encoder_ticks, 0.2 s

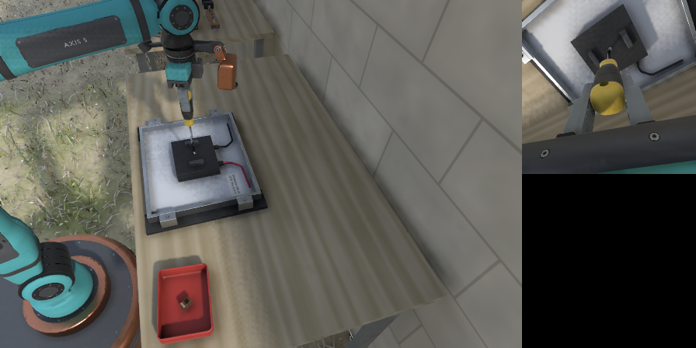R joints 7 -7 95 0 94 32, 566 -68 218, -2 0 -100, 63 77 -2, 31. Camera 293 -721 734, 41 52 -75, 80 -60 3
2133,1963,3123,2044,3119,2409,31

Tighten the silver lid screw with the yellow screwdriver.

2129,1961,3124,2042,3116,2015,21
